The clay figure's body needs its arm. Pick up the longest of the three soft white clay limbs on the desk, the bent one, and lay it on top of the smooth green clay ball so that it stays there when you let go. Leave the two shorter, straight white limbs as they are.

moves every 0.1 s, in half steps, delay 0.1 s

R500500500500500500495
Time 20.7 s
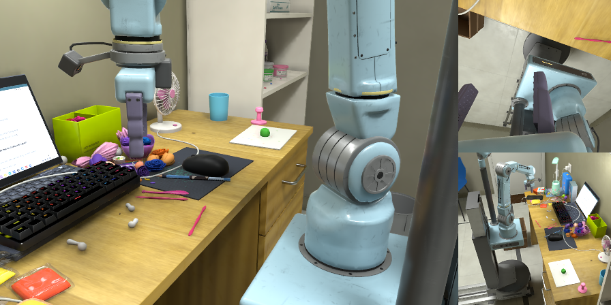C520 R473545384497600502486498599072e546462408

R498502500500494500500
R494506503500486502490
R491510507498472502500
R487514509498460502495
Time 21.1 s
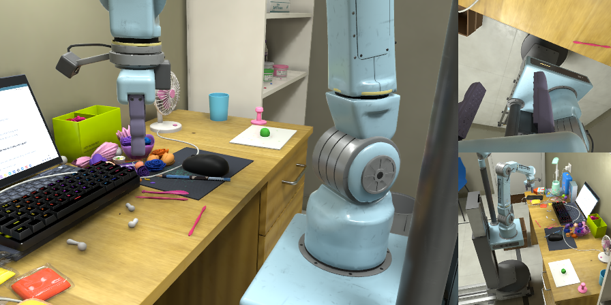C520 R472546385496600501475498597062e545462408

R483520510496446502500
R481522510496432504494
R479522512494424505500
R481522510494420503495
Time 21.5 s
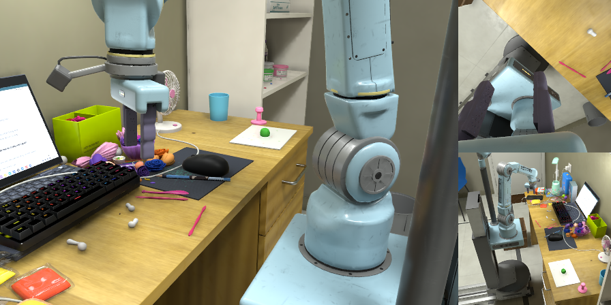C520 R468550387494600497438499579051e543463408

R481522510494420503500
R483520510494418503495
R485518510494418501500
R487520507494418499500
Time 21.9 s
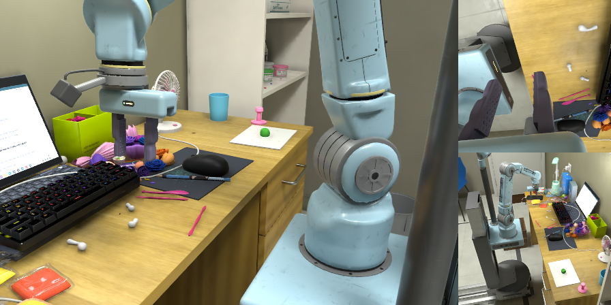C520 R464555389497599490404500530040e537464408

R487520507494420499500
R487520509494420499500
R489518509494418497500
R489518509494418497500
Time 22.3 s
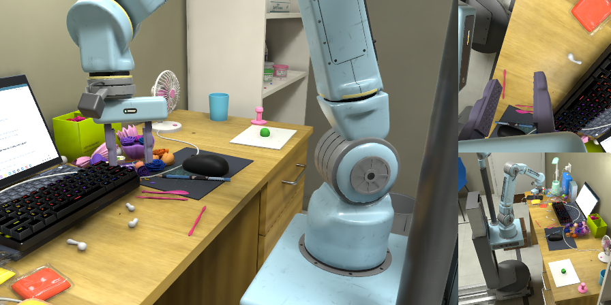C520 R462559391506599486405501470040e529466409

R489520511496418496500
R489520511498420496500
R491518511497418494500
R491518511497418494500
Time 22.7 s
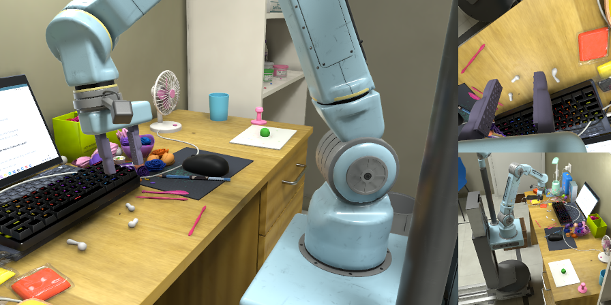C520 R459563393517598490440502420040e520469410

R489520511499420494500
R489520511499420494500
R489520511501420494500
R489520513502420496500
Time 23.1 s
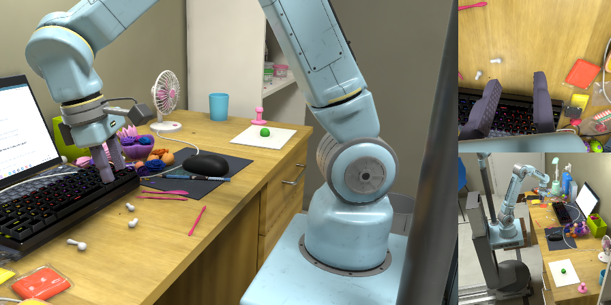C520 R457567396524597502497503400040e512473411

R489520511502418496500
R487520513504420496500
R487522511506420495500
R487522511506420497500
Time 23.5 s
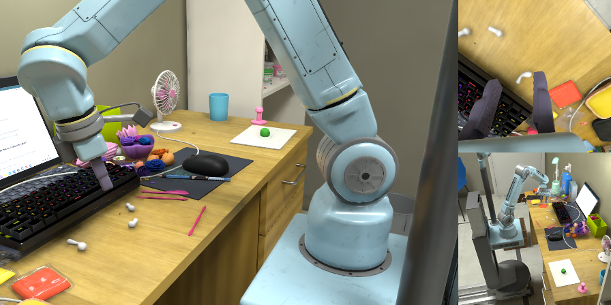C520 R454572399521596519555504417040e507475411

R487522511506420497500
R485522512506420497500
R483524510506420499500
R485526510504420502500
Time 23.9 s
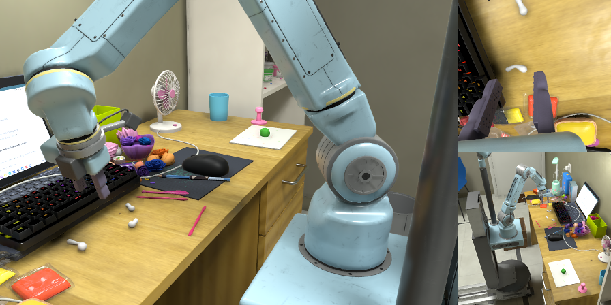C520 R451577401507594532593505464040e505476410

R485526508504420502500
R484528506506420501500
R486530505506422503500
R488530505504426504500
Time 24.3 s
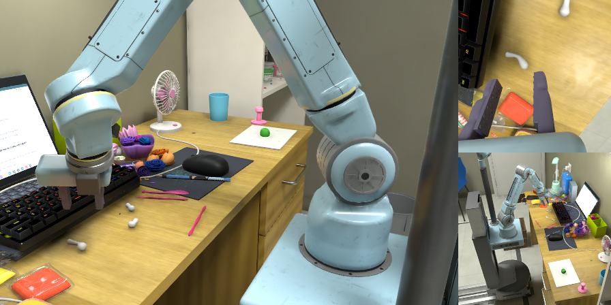C520 R448583402486593534597506524040e506476410

R488528503502436504500
R490526501502448504500
R492524501502460502500
R496522500500476502500
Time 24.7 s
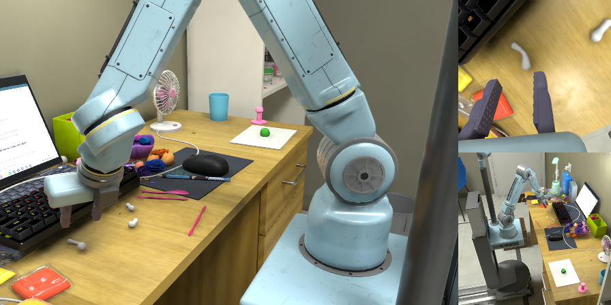C520 R446589403470592526576507564040e505476411

R496516502500490502500
hold
R500502500
R500500500500500500500
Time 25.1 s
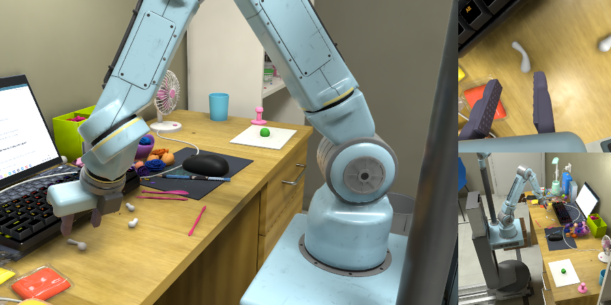C520 R445592403467591524571508570040e504477411

hold
R500500500500500500495
R496504500
R492512503500498500500
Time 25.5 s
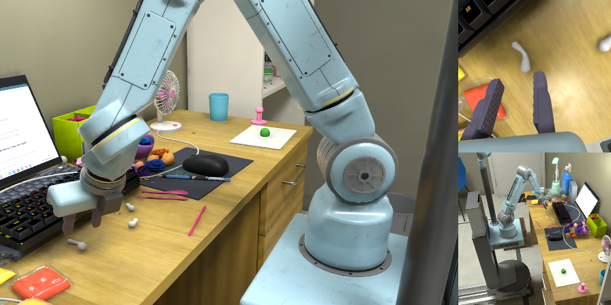C520 R445592403467591524571508570035e504477411

R488522503500496500500
R486530503500496500500
R488532503500496500500
R494530501498498500493
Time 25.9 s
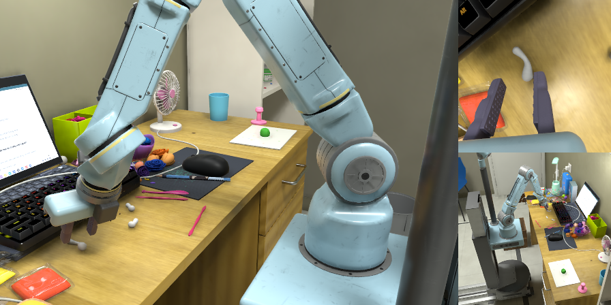C520 R443597404467591523569508572035e500480411

R498522500
R500516500500500502490
R498510496
R493504493
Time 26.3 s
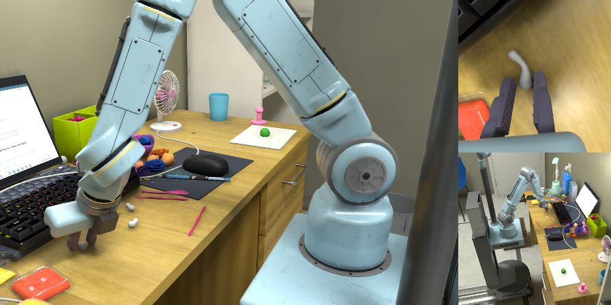C520 R442601404466591522569508572023e496483410

hold
R498500498
R500500498500500500490
hold
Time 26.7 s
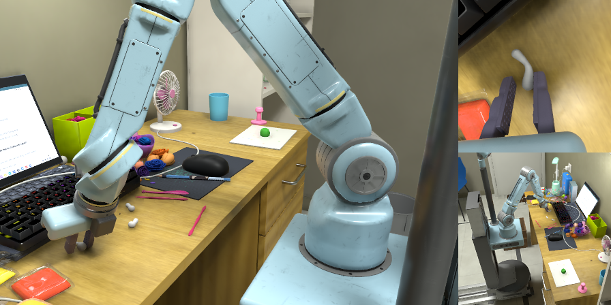C520 R441602403466591522569508572021e495484409

hold
hold
R500488502
R500474504
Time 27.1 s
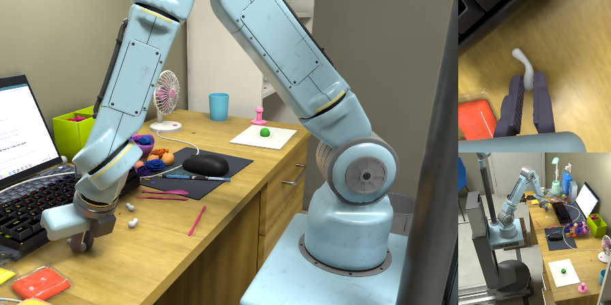C520 R441602403466591522569508572013e495484409

R505456510
R510442519500504498500
R520434540500514498500
R528434559500522500500
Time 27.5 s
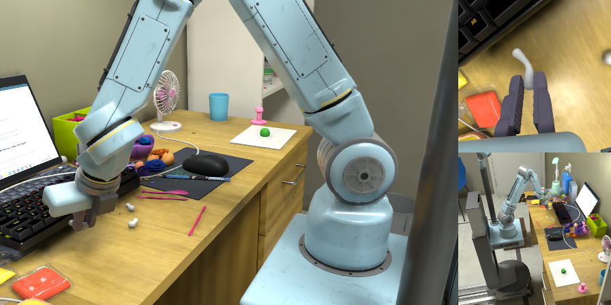C520 R443591406467591523571508570013e502479412

R536442577500526502500
R541452586498528500500
R544464592498532500500
R544472594500534500500
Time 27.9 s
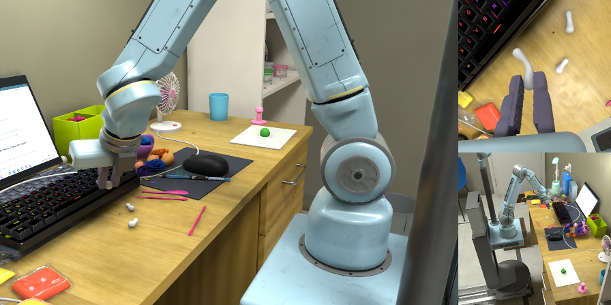C520 R451579423471591528583509555013e516471418

R546476596500536502500
R548480600500538502500
R548484598500540500500
R546488596500540500500
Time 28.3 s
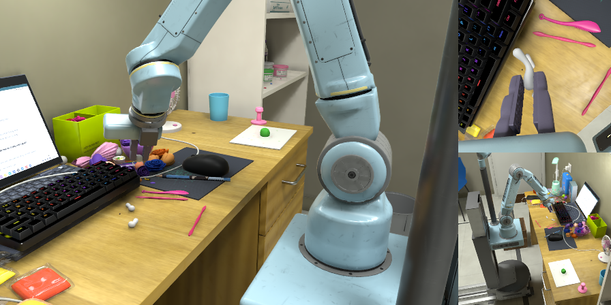C520 R461574444479591535595511530013e526467422

R546490596500540502500
R548492598500542502500
R546492598500542502500
R546494598502542502500
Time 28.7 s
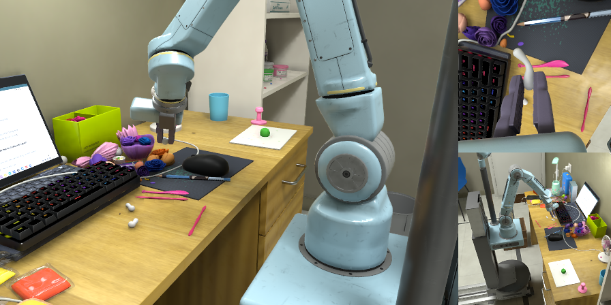C520 R471572465490591540599512499013e530466426

R548496598502544502500
R548498598502544502500
R548500598500544500500
R546500594500544500500
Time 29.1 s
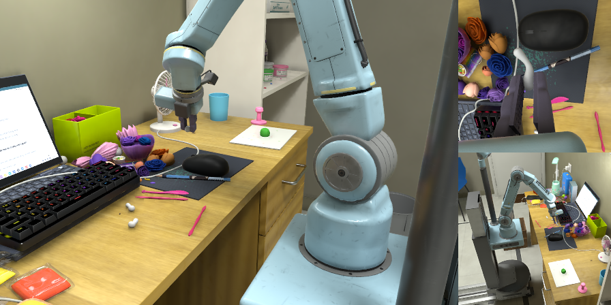C520 R482572486502591542594513467013e530467432

R548500596502544502500
R548500596502542502500
R548502596502540502500
R546504596502540500500
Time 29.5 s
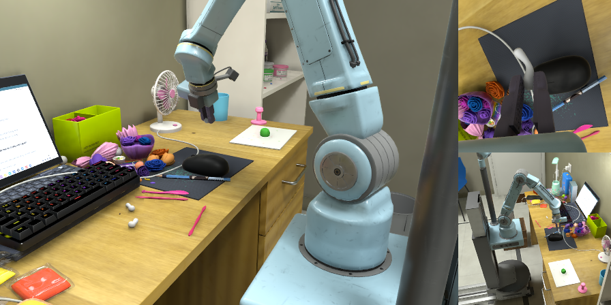C520 R492572507515591539578514439013e527471441

R546506594502540500500
R546508594502538502500
R548508594502536502500
R548508594502536500500
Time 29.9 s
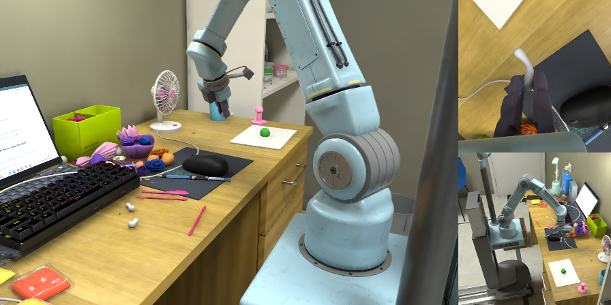C520 R503573528525590534556515419013e524476453

R546512594502534500500
R544514594502532500500
R544518594502530500500
R544520592502526500500
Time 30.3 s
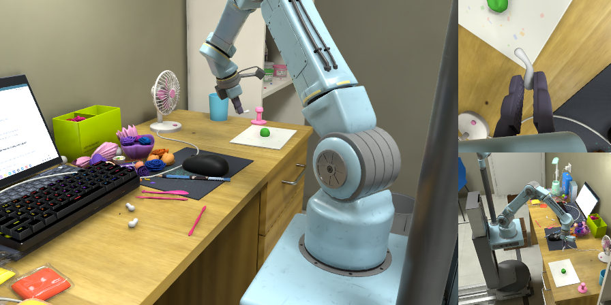C520 R513576549533590528534516407013e522486468

R541524586502520502500
R538526580502514502500
R531526567
R526526556
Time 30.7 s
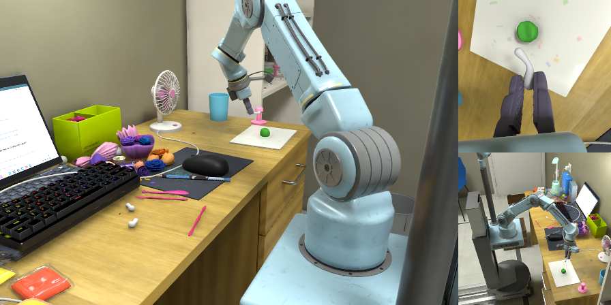C520 R522581567536590524520517404013e523498482

R518524540
R513520527
R505510514
hold
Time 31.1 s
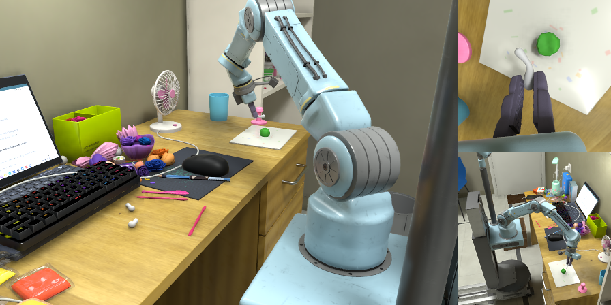C520 R526586575536590524521517404013e525506490

hold
hold
R508504495
R517508488
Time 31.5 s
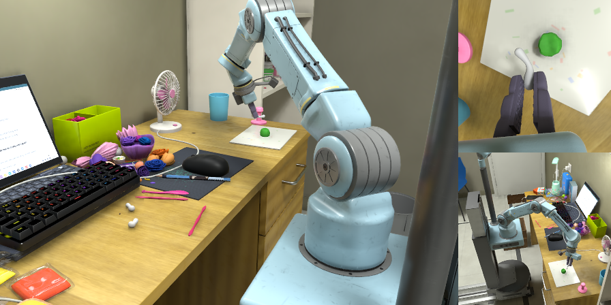C520 R526586575536590524521517404013e525506490

R524512483
R526518483
R521524486500502498500
R515524490
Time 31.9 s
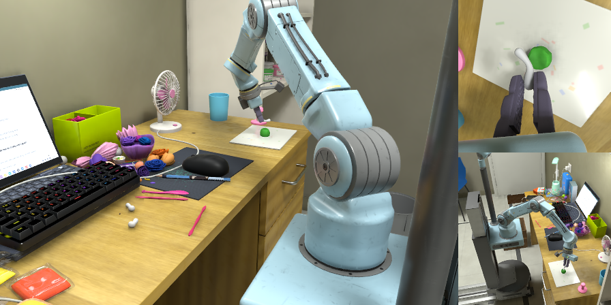C520 R531589572536590524521517404013e527504489

R506522495500500500500
R504520498
R502516500
R500512500
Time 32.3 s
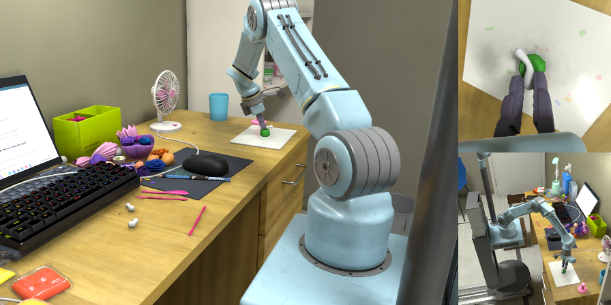C520 R532594571537590524520517404013e527505490

hold
hold
hold
R500500500500500500503
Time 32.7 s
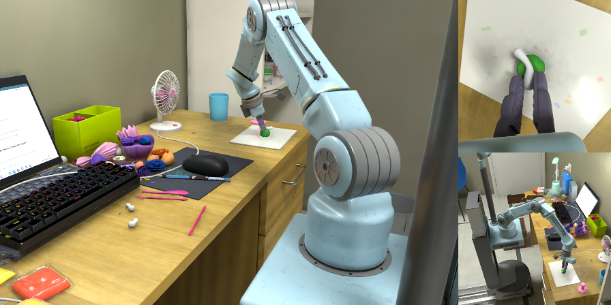C520 R532595571537590524520517404013e526506490

hold
R500500500500500500509
hold
hold
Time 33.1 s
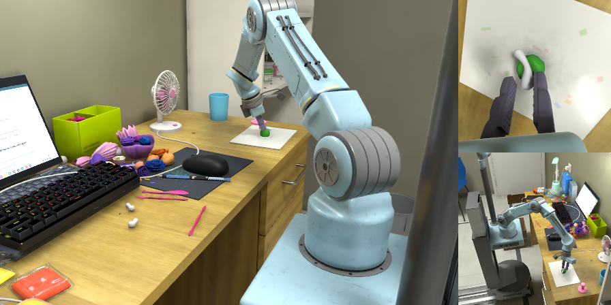C520 R532595571537590524520517404025e526506490

hold
R500500498500500500504
R502500496
R501492494500500500504
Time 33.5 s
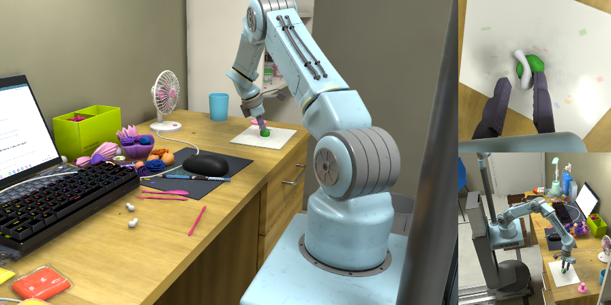C520 R532595570537590524520517404028e526506490

R502482496
R498470498500500500510
R496458498
R493444495500500500513
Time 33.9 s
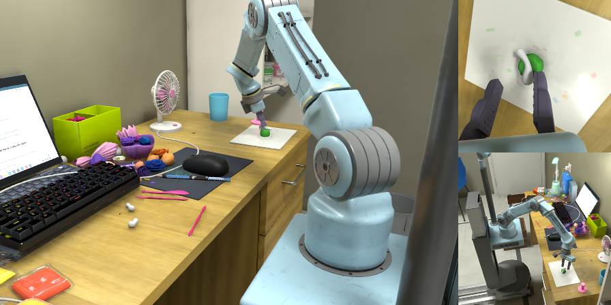C520 R532590570537590524520517404043e527503489

R491434493
R489436493500500500513
R487444493
R489456493500500500514
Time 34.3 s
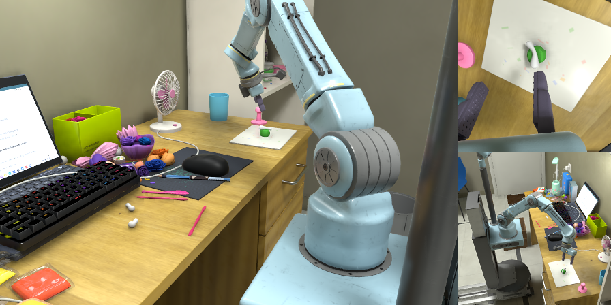C520 R530577568537590524520518404062e528497484

R493470495
R496482496
hold
hold
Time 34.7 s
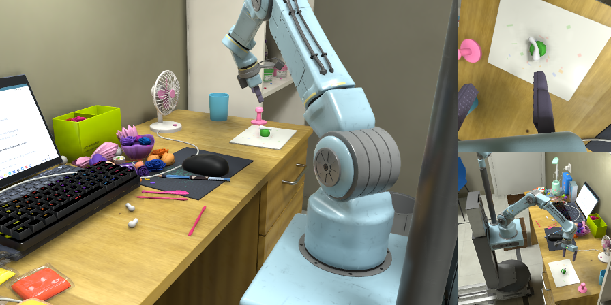C520 R529571567537590524520518404072e528494481

hold
hold
hold
hold
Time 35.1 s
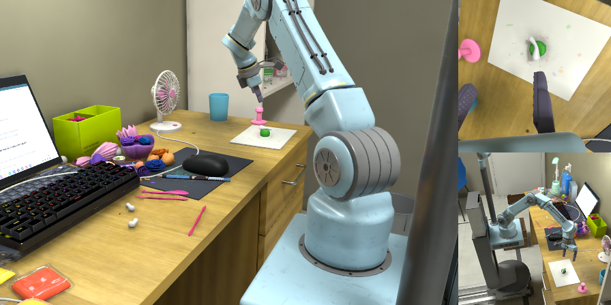C520 R529571567537590524520518404072e528494481

hold
hold
hold
hold
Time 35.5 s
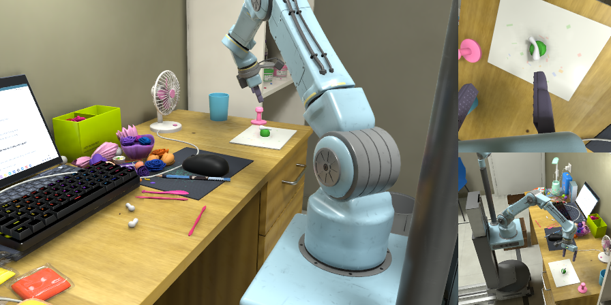C520 R529571567537590524520518404072e528494481

hold
hold
hold
hold
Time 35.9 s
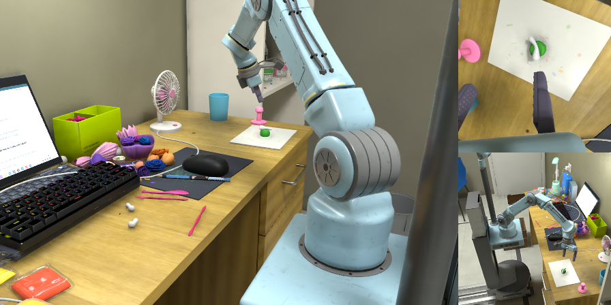C520 R529571567537590524520518404072e528494481

hold
hold
hold
hold
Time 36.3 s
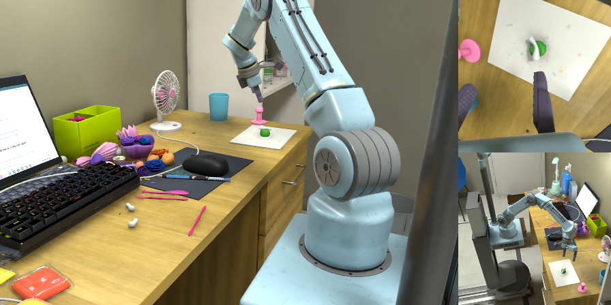C520 R529571567537590524520518404072e528494481

done
